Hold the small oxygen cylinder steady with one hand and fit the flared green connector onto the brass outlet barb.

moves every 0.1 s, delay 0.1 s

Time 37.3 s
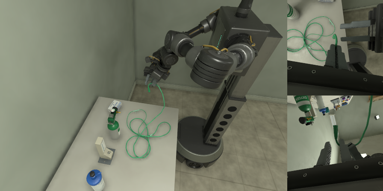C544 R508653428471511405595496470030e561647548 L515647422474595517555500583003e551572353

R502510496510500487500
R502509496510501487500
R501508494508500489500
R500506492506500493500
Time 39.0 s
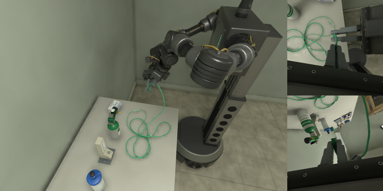C544 R508659422476534409592480468010e557639540 L515647422474595517555500583003e551572353

hold
hold
L500500500500500500522
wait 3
L501494499499500500500
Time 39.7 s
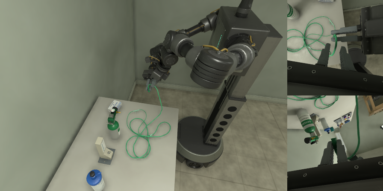C544 R508659422476534409592480468010e557639540 L515648422474595517555500583025e551572353

L501484497499502500500
L492477492497507499540e507483500
L478476483493515497500e505475506
R500500502501499502500 L462482476489521496500e496477515
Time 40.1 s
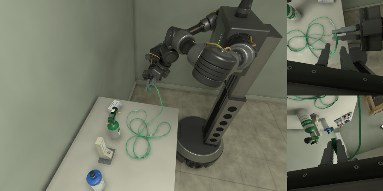C544 R508659422476534409592480468010e557639540 L513641419476596516561502579038e553566354

R499502505502498506500 L450491472487525495500e486484523
R499505508504496512500 L444500471487527495500e477490531
R500506511506493518500 L442505471487528495500e472492539
R500506514507492523500 L444509471487527495500e469495546
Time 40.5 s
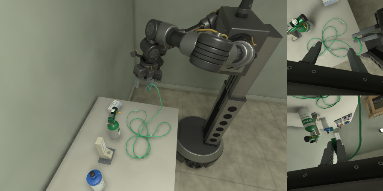C544 R508661425475535410595493471010e556638543 L493638407488599506586507551065e545561366

R500507516508492525500 L445512471487527495500e466501554
R501507516508491525500 L445518470487528496500e464511559
R500508516509491525500 L448526470487528495500e464526563
R499508515509491525500 L457533473488524496500
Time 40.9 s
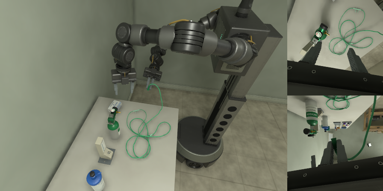C544 R508663431474536410594529484010e555635550 L470644395495600492599506513065e531565389

R500508514508491525500e497490515 L469538478490519496500
R500507515508491525500 L483536484493514497500
R501507515509491525500 L493528490496508499500
R502507515509491524500 L499518495498504500500
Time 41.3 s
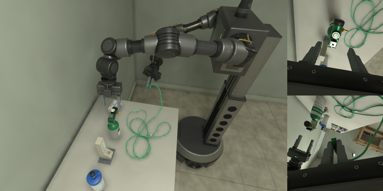C544 R508667437472537411578562501010e553631556 L459658387498598482599500488065e523579402

R502507515509491524500
R500507515509491525500
R499508516509491525500
R500508515509491525500
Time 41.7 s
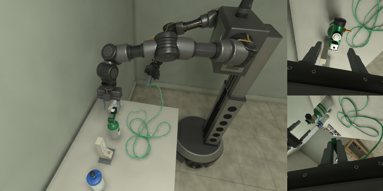C544 R508670443470538413550584519010e553628561 L459661386497598481599500486065e523580402

R500507515509491525500e499490511
R500507514509491523500e498489509
R501507514508491521500e499492509
R501506511506493518500e500495507 L500500500
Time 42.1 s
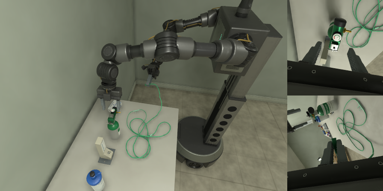C544 R508673450468539413516592535010e553625565 L459661386497598481599500486065e523580402

R500504508505495513500e500495505
R500502505503497507500
R500500502501499503500
hold
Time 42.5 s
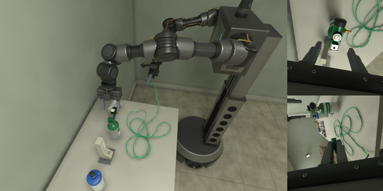C544 R508675453468538413498591541010e553623567 L459661386497598481599500486065e523581402

hold
hold
L500508498499500500485
L500516497498500500483
L500521495497500500500
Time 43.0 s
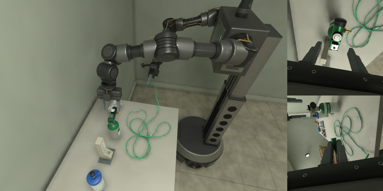C544 R508674453467538413498591541010e553624567 L459663385497598480599500486065e523583402

L499521495
L500521495
L500519496
L500517496
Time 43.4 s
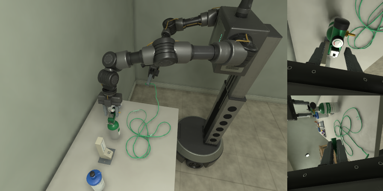C544 R508675453467538414498591541010e553624567 L459672383497597478599499486048e522589402

L500514497
L500508498
hold
hold
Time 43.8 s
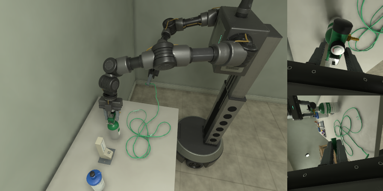C544 R508675452467538414498591541010e553624567 L459677382497597478599499486048e522592402

hold
L500499500500500500460
L500499500500500500460
L500500500500500500460
L500500500499500500460
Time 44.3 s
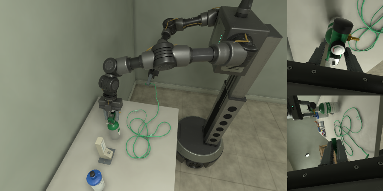C544 R508674452467538414498591541010e553624567 L458676382497597478599499486037e522592402

L501500500499500500468
hold
L501500499500500500500
hold
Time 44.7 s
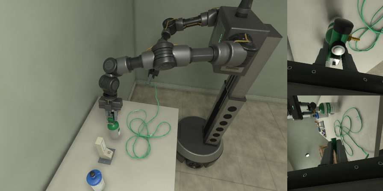C544 R508674453467538413498591541010e553624567 L458676382497597477599500486032e522592402

L501496502
L502488506501500499500
L505483513
L508483522501498500500
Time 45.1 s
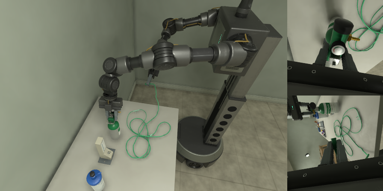C544 R508675452467538414498591541010e553624567 L459675383498598479599499486032e522589402

L512489533500497501500
L515491542501496500500
L516494548501496500500
L517496550501496500500
